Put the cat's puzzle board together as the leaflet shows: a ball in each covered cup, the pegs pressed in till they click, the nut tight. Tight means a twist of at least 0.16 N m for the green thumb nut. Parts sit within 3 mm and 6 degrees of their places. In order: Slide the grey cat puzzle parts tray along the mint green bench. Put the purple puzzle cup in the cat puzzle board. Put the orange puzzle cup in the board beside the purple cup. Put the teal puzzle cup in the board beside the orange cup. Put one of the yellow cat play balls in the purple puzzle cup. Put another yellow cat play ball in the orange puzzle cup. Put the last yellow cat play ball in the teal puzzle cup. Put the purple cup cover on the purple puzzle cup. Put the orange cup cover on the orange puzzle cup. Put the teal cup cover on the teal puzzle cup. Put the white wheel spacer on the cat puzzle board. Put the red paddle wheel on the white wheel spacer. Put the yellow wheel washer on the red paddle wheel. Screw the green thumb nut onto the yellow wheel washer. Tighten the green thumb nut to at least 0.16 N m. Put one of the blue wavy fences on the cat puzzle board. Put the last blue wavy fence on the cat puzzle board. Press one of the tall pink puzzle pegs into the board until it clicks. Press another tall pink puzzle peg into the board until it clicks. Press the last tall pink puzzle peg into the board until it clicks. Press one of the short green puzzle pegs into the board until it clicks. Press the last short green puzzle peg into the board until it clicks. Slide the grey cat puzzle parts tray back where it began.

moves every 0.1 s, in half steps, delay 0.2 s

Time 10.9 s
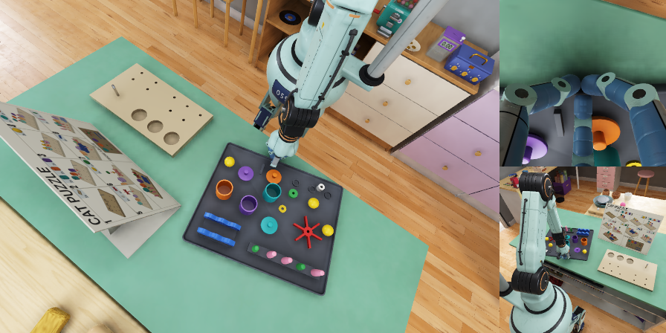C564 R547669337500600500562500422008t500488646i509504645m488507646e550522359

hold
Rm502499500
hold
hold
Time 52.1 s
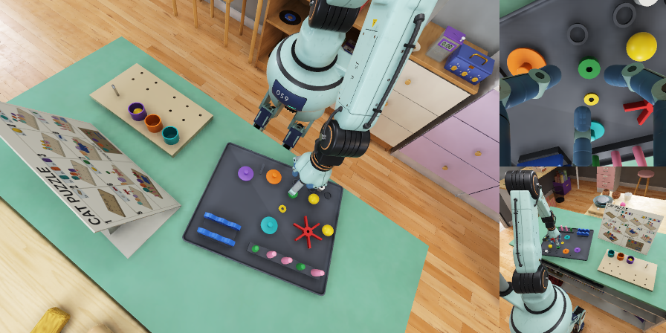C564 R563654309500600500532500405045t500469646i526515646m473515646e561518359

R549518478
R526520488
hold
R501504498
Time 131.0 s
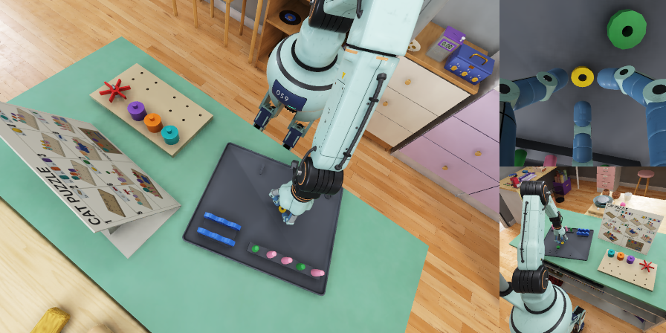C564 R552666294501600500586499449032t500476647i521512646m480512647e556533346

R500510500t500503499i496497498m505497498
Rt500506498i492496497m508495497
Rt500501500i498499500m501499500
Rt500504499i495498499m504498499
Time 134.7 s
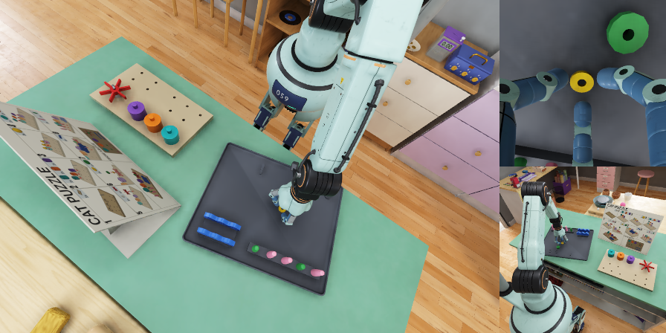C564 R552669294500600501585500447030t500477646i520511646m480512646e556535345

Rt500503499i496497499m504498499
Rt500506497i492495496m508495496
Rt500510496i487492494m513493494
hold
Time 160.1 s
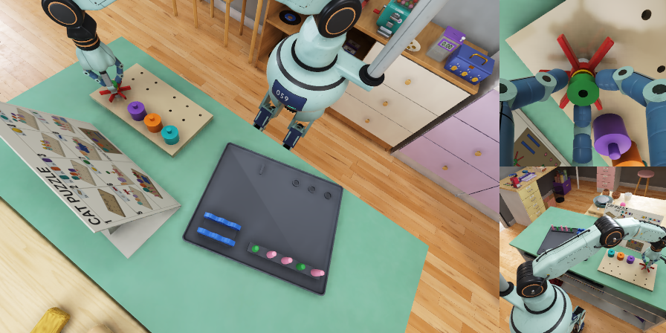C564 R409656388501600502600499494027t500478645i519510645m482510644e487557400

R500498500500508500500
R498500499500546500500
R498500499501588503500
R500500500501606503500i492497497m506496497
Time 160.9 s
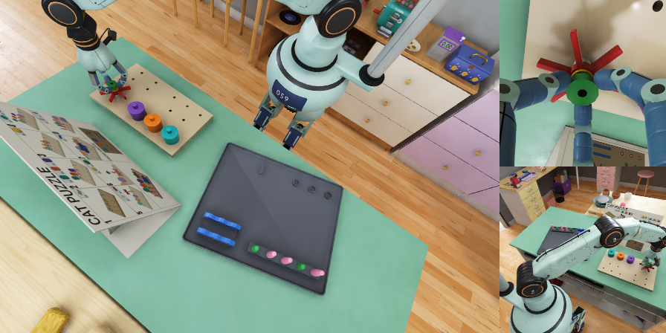C564 R409656388501600502568501427025t500479645i518509645m483510644e487557400

R500500500499612502500
R500500500499610502500
R500500500501610503500
R500500500501610503500i492497497
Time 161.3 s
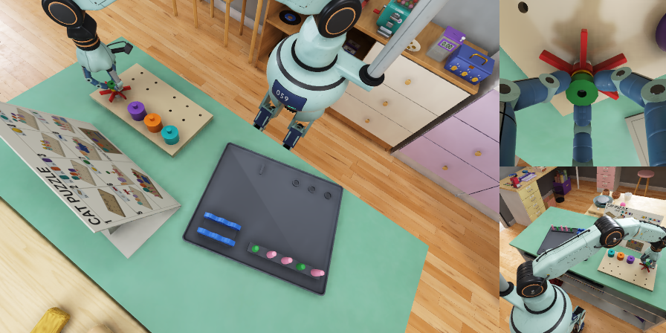C564 R409656388501600502481502402024t500479645i518510645m483510644e487557400

R500500500499612502500
R502500501499612502500
R502500501501610503500
R500500500501610503500
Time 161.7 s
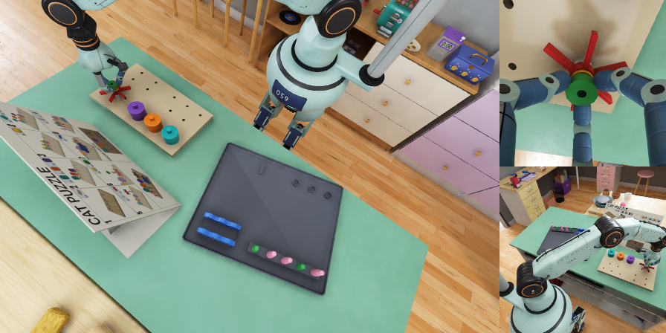C564 R408656388501600502420502439024t500479645i518510644m483509645e487558400

R500500500499610502500
R500500500499610502500m507495496
R501500498501612503500
R501500498501610503500
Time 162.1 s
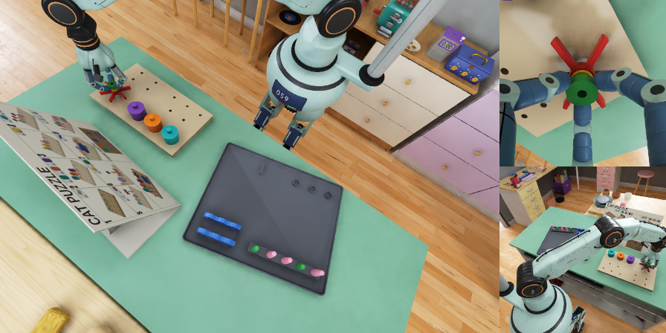C564 R409656388501600502402501518024t500479644i517510645m483510645e487558400

R501500498501612503500
R500500500501610503500m508495496
R501500498500610504500
R501500498500610504500t500503499
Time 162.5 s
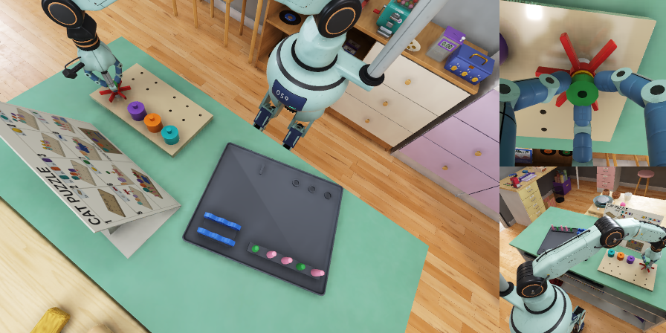C564 R409656388501600502456498590024t500480644i517510645m482510645e487558400

R500500500499610502500
R498500499499610502500
R498500499501612503500
R499500497501610503500
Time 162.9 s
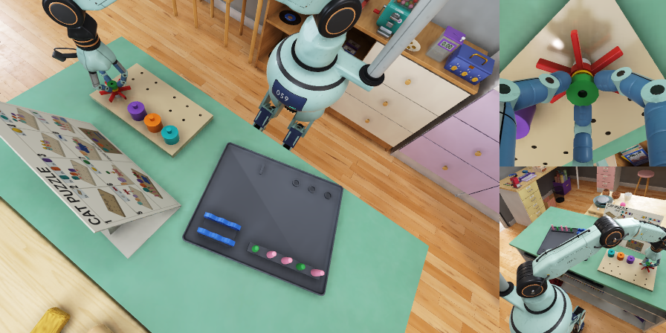C564 R409656388501600502538498593025t500480644i518510645m483510644e487557400

R498500499501604503500
R498500499499564502500
hold
hold
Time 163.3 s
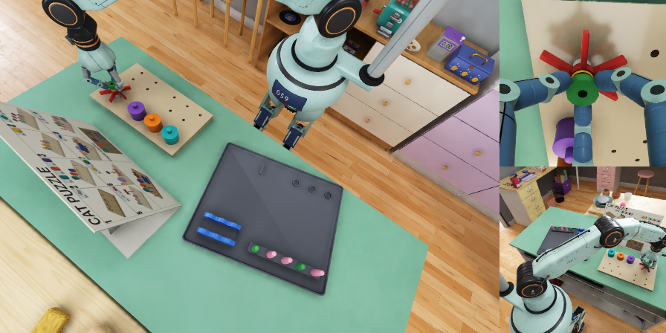C564 R409656388501600502592498540024t500480644i518510645m483510644e487558400

R498500499500500500500
Rm507494497
hold
Rt500502499i493497497m505495497
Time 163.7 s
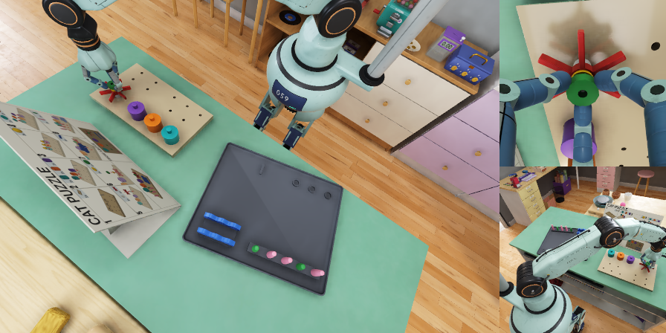C564 R409656388501600502593498536024t500480644i518510645m483510644e487558400

Rt500501500i498499499m502499499
Rt500499500i501501500m499501500
Rt500498500i502501500m499501500
R500500500m499500500
Rt500499500
R500500500500492500500
R500500500500454500500
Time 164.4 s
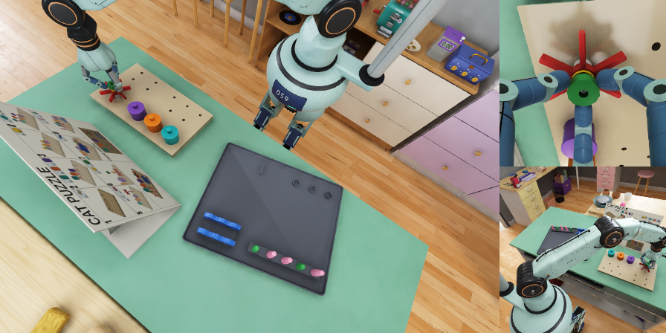C564 R409656388501600502593499537028t500478645i520511645m482511645e487558400

R500500500501412498500
R500500500501394498500
R500500500499390497500i501500500m499501500
R500500500499390497500
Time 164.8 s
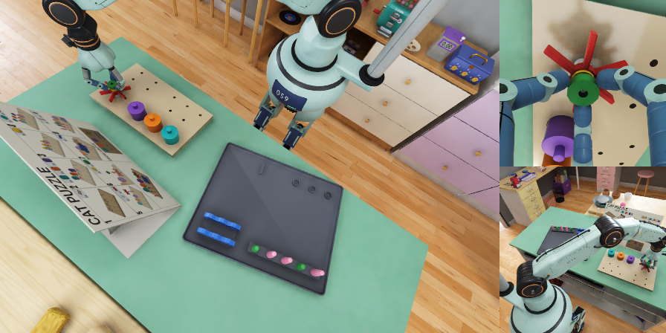C564 R409656388501600502575498566029t500478645i520511645m481511645e487557400

R499500502501390498500
R500500500501390498500t500498501i501501501m499501501
R500500500499390497500i501501501m498501501
R500500500499390497500t500498501
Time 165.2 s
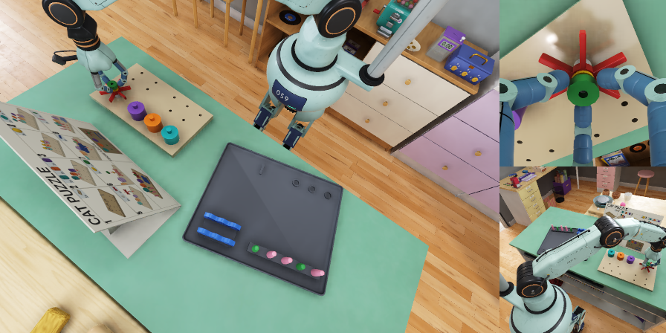C564 R409656388501600502502498600030t500478645i521511645m480512645e487557400

R500500500501388498500t500498501i501501501m498501501
R500500500501388498500t500498501
R500500500499390497500t500498501m498501501
R500500500499392497500i501501500
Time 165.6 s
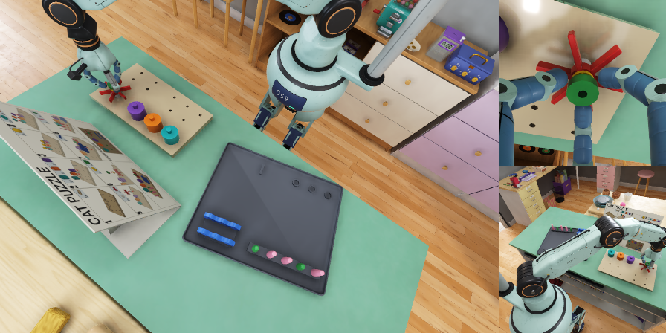C564 R409656388500600502427499568034t500475646i522512646m479513646e487557400

R500500500501390498500
R500500500501388498500t500499500
R500500500502390497500
R500500500500390496500
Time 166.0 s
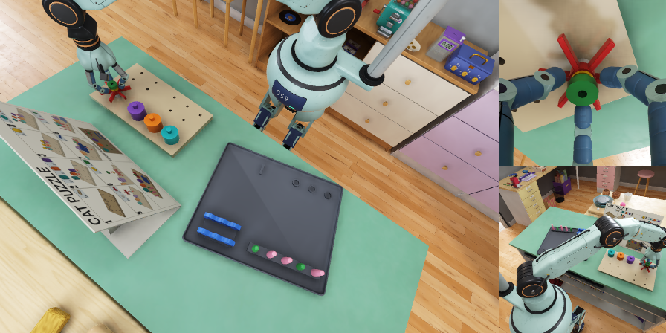C564 R409656388500600502400500503037t500474647i523513647m477513647e487557400

R500500500499390497500
R500500500501390498500
R500500500501390498500
R500500500499390497500
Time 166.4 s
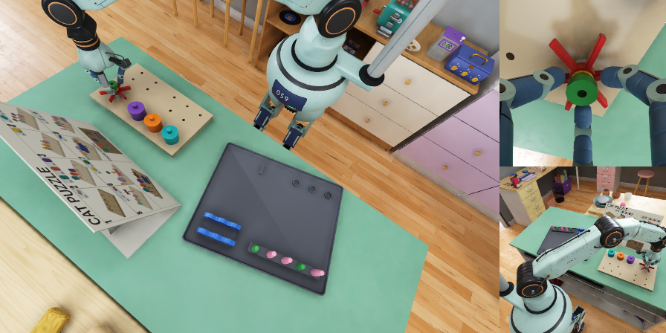C564 R409656388501600502439502421038t500473647i523514647m477513647e487557400

R500500500499390497500
R500500500501390498500
R500500500501390498500
R500500500501390498500
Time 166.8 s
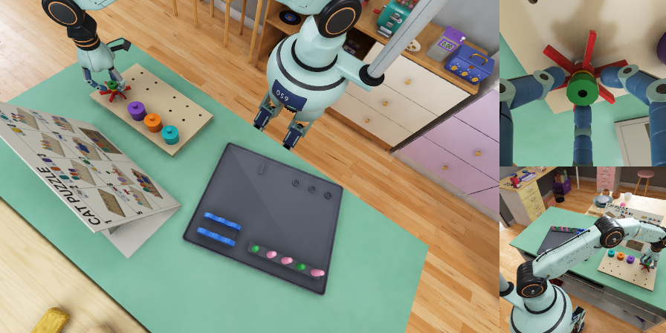C564 R409656388501600502507502400038t500473647i523514647m477513647e487557400

R500500500501388498500t500501500i499499500m501499500
R500500500499388497500t500504499i495497498m505497498
R500500500499398497500t500501500i500499500m501500500
R500500500501436498500t500504499i495497498m505497498
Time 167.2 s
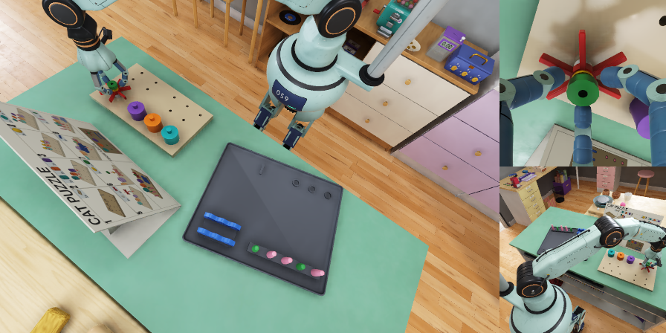C564 R409656388501600502579501438038t500473647i523514647m477513647e487557400

R500500500500478500500t500500501i501500501m499501501
hold
Rt500504500i498499501m502499501
Rt500505500
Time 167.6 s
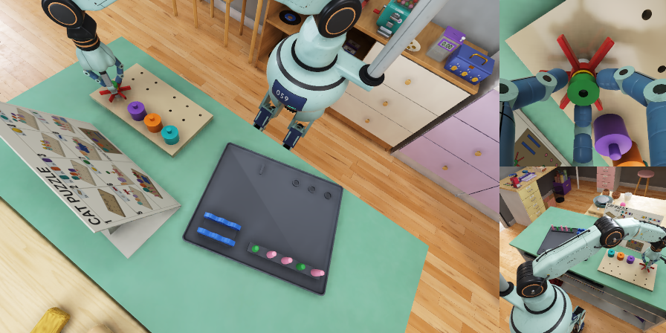C564 R409656388501600502600499494031t500476646i520511645m480512646e487558400

Rt500505500i496498500m504497500
Rt500499500i496498500m504497500
Rt500502499i498499499m502499499
Rt500506497i494496497m506496497
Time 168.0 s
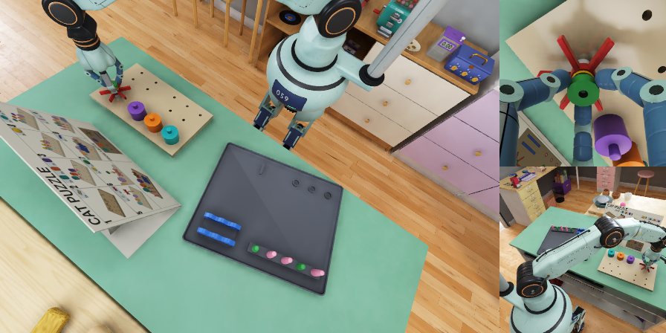C564 R409656388501600502600499494026t500479647i518510647m482511647e487557400

Rt500511496i490494494m511494494
Rt500511496i488493494m512493494
R501500498500508500500
R501498498500546500500
R500498500501586503500t500510496
R500500500501606503500i488495495
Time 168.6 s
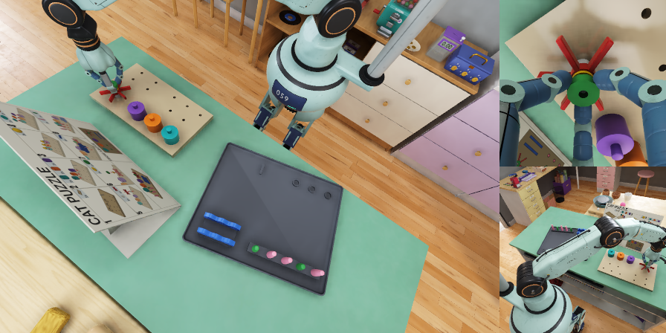C564 R409656388501600502599499487024t500480646i518509646m483510646e487558400

R500500500499610502500
R500500500499612502500
R501498498501610503500
R501498498501610503500i487496494m510491494
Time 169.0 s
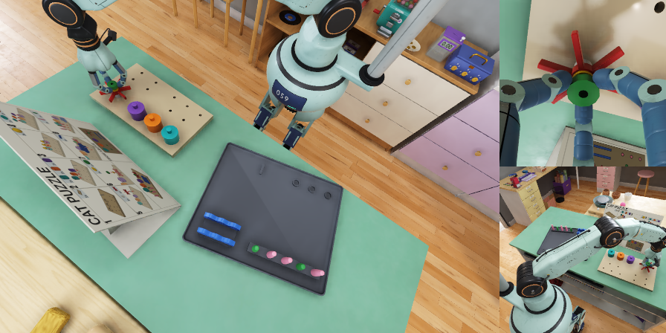C564 R409656388501600502560501420024t500480646i518509646m484511646e487558400

R501500498499610502500
R500500500499612502500
R500498500499610502500
R498498499501612503500
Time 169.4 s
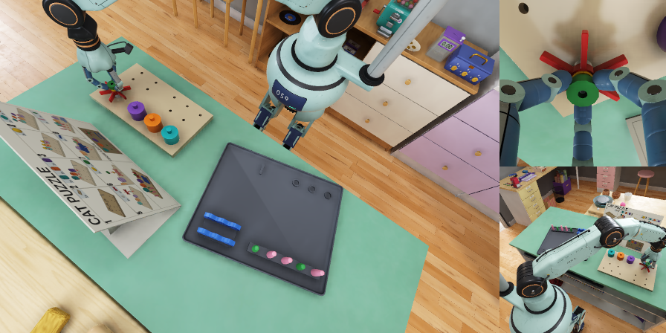C564 R409656388501600502482502402023t500480647i517509646m483510646e487557400

R498500499501612503500
R500500500498610503500
R500498500498610503500
R498498499501610503500
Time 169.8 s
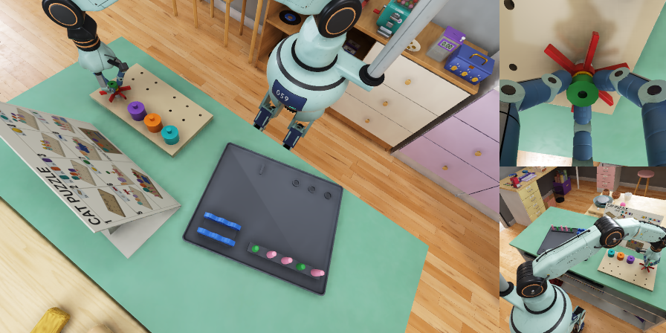C564 R409656388501600502415502448023t500480647i517509646m483510646e487558400

R498500499501610503500
R500500500499610502500i489496495
R500498500499610502500
R500498500501612503500
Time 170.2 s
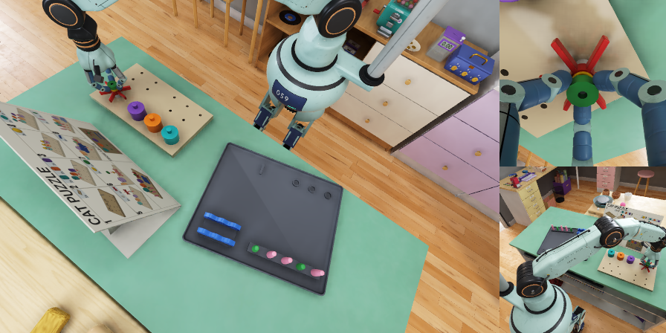C564 R409656388501600502404500528024t500480647i517509646m482510646e487558400

R500500500501612503500
R500500500501610503500
R500498500501610503500
R500498500501612503500
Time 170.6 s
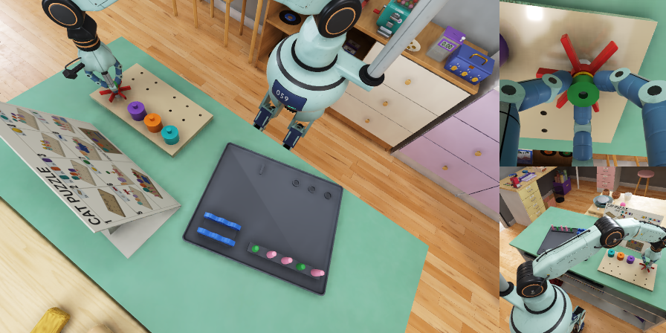C564 R409656388501600502456499590024t500480646i517510646m482510646e487558400

R500500500501612503500
R500500500501610503500
R502498501501610503500
R502500501501610503500
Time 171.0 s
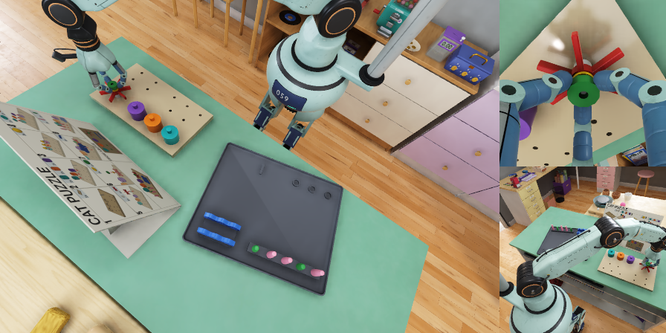C564 R409656388501600502538498592024t500481646i517510646m483510646e487558400

R500500500501604503500
R500498500499564502500
R501498498500522500500
hold
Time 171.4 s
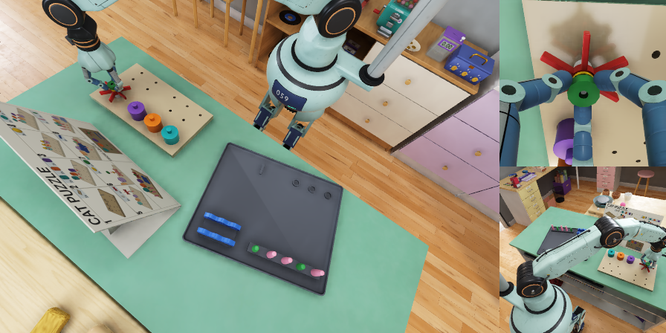C564 R408656388501600502591499541024t500480646i517510646m483510646e487558400

hold
Rt500507497i492496497m509494496
Rt500503499i497498499m503498499
Rt500499500i501501500m499500500
R502500501t500497500i502502500m497501500
Rt500495500i504503500m495502500
Rt500494500i505503500m495503500
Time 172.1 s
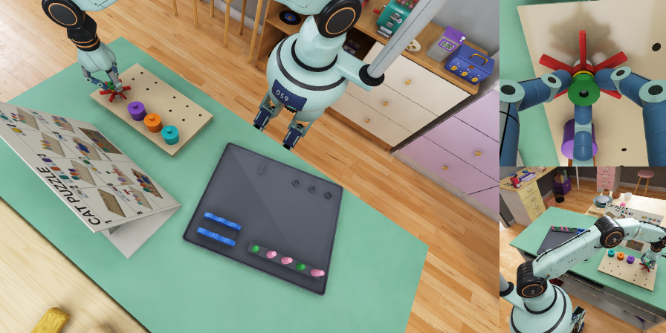C564 R409656388501600502593498537026t500480647i519510647m482511647e487558400

Ri503502500
Rt500498500
R500500500500492500500
R500500500500454500500
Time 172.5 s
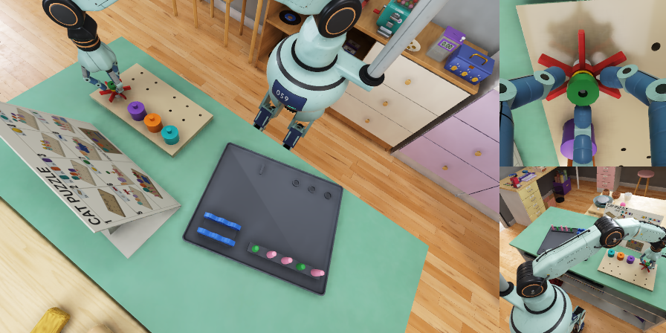C564 R409656388501600502593498537037t500473647i523513646m477513647e487558400

R500500500501414498500
R500500500499394497500
R500500500499390497500
R500500500501390498500
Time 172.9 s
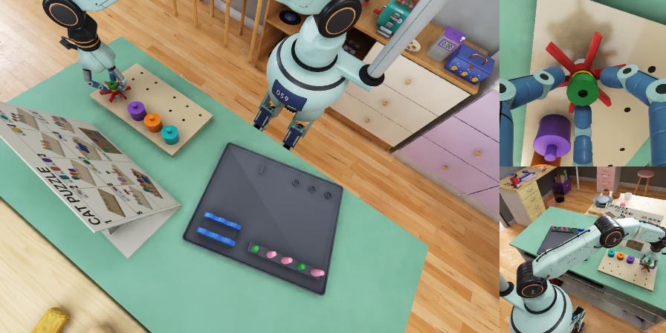C564 R409656388501600502576498565038t500473647i523514646m477514647e487557400

R500500500501390498500
R500500500499390497500
R499500502499388497500
R500500500499390497500
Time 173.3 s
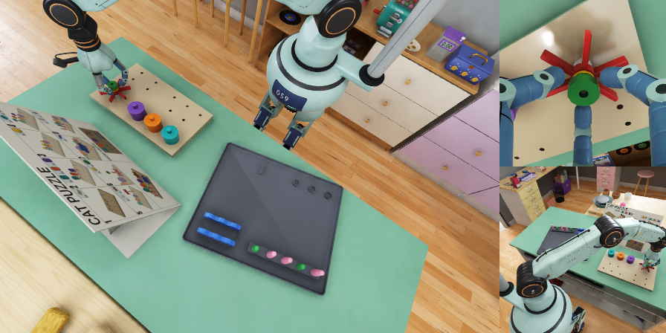C564 R409656388501600502503498600038t500473647i523514646m477514647e487557400

R500500500499390497500
R498500499501390498500
R500500500501390498500
R500500500499390497500
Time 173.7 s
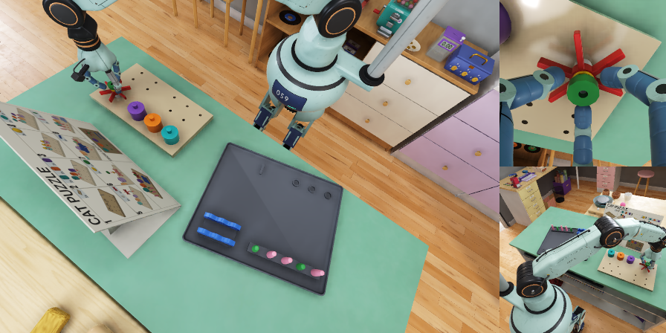C564 R409656388501600502420499561038t500473647i523514646m477514647e487557400

R500500500499390497500
R500500500501390498500
R500500500501390498500
R500500500501392498500
